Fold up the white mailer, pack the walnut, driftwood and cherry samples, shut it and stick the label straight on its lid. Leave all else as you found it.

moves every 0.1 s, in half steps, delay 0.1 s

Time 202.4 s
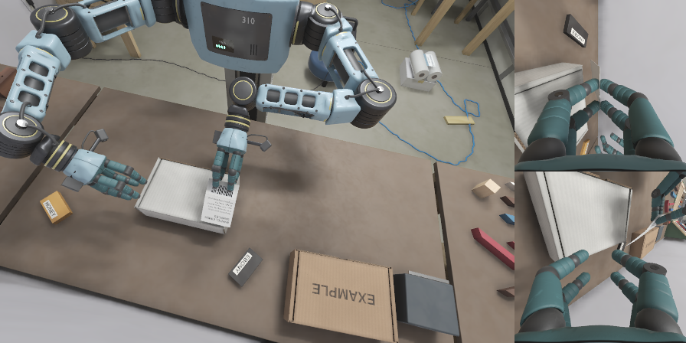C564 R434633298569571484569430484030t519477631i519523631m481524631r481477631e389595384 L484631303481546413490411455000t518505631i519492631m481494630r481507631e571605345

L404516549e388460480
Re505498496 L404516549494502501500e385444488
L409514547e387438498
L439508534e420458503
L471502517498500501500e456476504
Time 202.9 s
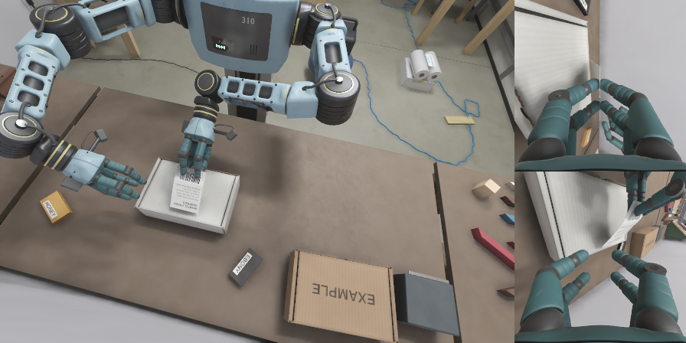C564 R434633298569571484569429484030t519477631i519523631m481524631r481477631e389594384 L464635313480542412490409459000t518505631i519492631m481494630r481507631e547595343

hold
hold
hold
hold
hold
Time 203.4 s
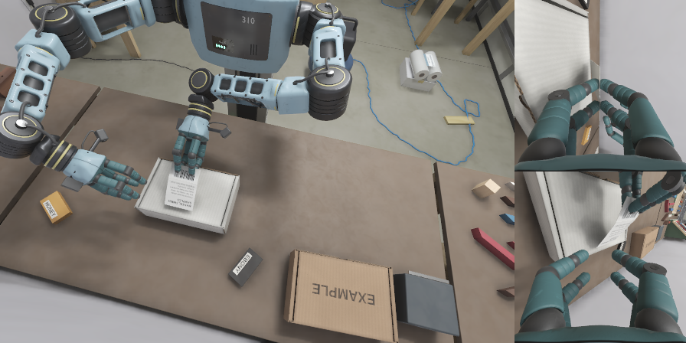C564 R434633298569571484569430484030t519477631i519523631m481524631r481477631e389594384 L463635313480542411491409459000t518505631i519492631m481494630r481507631e546594343

hold
R505498502 L505500502
R506498504 L507500501
hold
hold
Lt500496498r500494496
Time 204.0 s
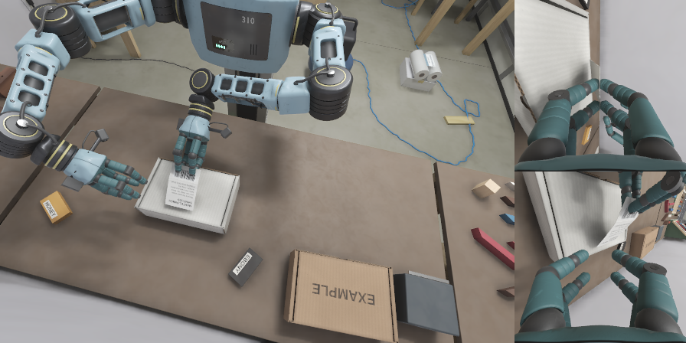C564 R435633298569571484569430484030t519477631i519523631m481524631r481477631e389594384 L463635313480542412491409459000t518505631i519492631m481494630r481507631e546594343

hold
hold
L503502501
L503506501e498490501
L501508502e496484502
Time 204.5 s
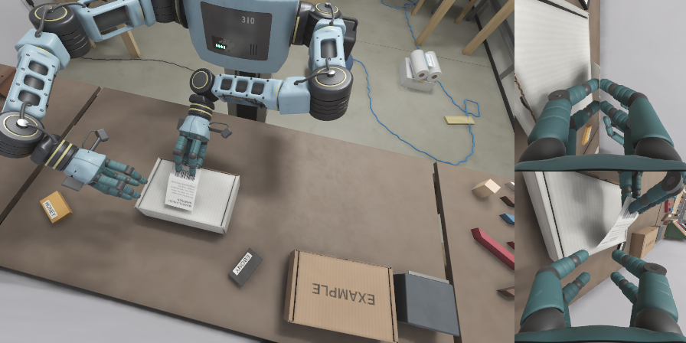C564 R435633298569571484569430484030t519477631i519523631m481524631r481477631e389594384 L463635313480542412491409459000t518505631i519493631m481494630r481507630e546594343

R505498502 L501510502502500499500e490484502
R522504505 L502518505508500499500e498496501
R541512508 L504528509512500497500e502504499
R555518510 L506538513516500497500
R561518508 L506538513520500496500
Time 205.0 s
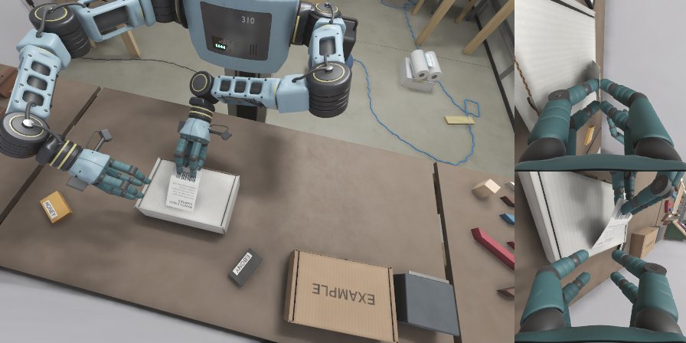C564 R439634299569571484569430484030t519477631i519523631m481524631r481477631e389594384 L464639314481546413490411455000t518505631i519493631m481494630r481507630e545593343

R565522508 L505534511522500495500
R570524506 L504528509524500496500
R574526504 L503524507526500495500
R573526502 L502520505526500495500r500495498
R564528502 L502514505520500496500
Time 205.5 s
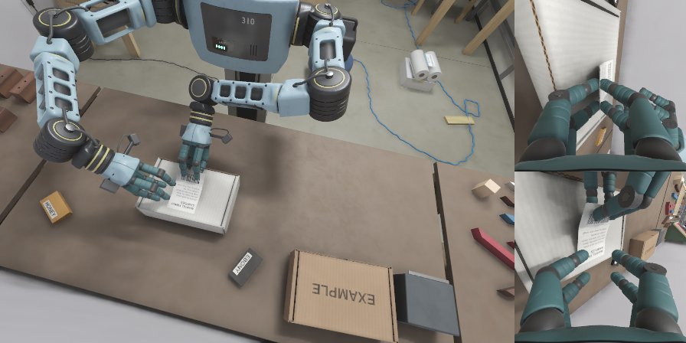C564 R453639300569571484569430484030t519477631i519523631m481524631r481477631e392596381 L464647316483561423487421440000t518505631i519493631m481494630r481507630e546595343

R552530499 L502508504512500497500
R540530497
R530530498
R520528500
R512526501
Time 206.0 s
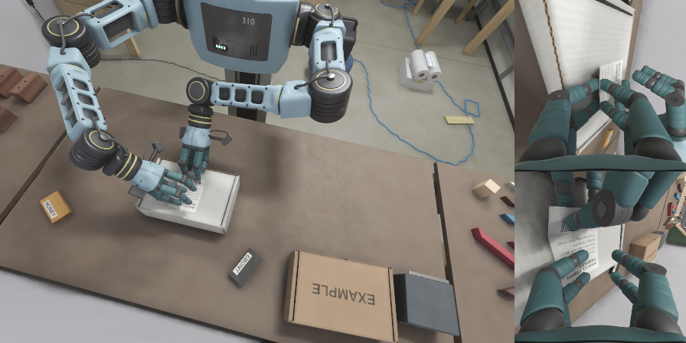C564 R463646299569571485569430484030t519477631i519523631m481524631r481477631e395599378 L464649316484567427485426435000t518505631i519493631m481494630r481507630e546596343

R505524502
R503524503
R505522502r500497501
Rt499495502r500495502
R507516501t499492503r500492503
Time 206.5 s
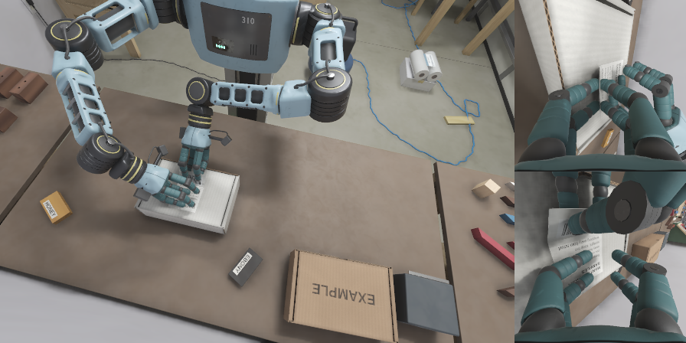C564 R463649299568571484569430484024t519483629i519523631m481524631r481483629e396600378 L464649316484567427485426435000t518506631i519492631m481493631r481507630e546596343

Rt499491503r500490504
Rt499489503r500488504
Rt500488503r500486504
Rt500486503r500485504 Lt500498499i500503499m500502499r500497499
Rt500485503r500484504 Lt500501500i500501500m500501500r500501500
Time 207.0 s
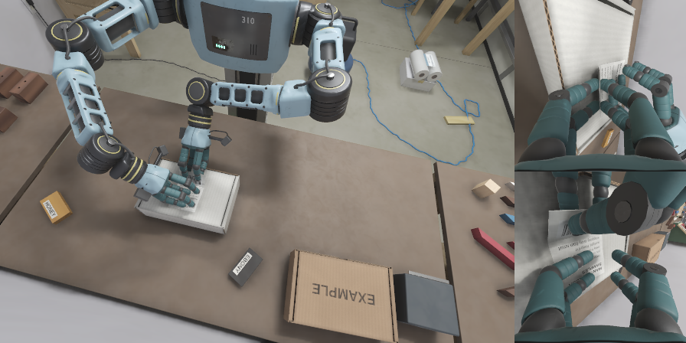C564 R463649299568571484569430484024t519483630i519523631m481524631r481484629e396600378 L464649316484567427485426435000t518506631i519492631m481493631r481507630e546596343

Rt500485503r500483504 Lt500502500i500498500m500498500r500502500
Rt500484503r500482504 Lt500504500i500496500m500496500r500504500
Rt500484503r500481504 Lt500510500i500490500m500490500r500510500
Rt499483503r500481504 Li500490499r500508501
Rt499483503r500480504 Li500491499
